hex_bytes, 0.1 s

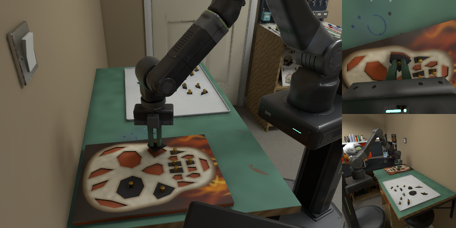R -50 520 712, 1 100 0, 100 -1 -2, 11. Base. Camera 571, 0 51 86, 100 0 0

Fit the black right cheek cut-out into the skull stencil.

7FF801832800800800FFF800800800
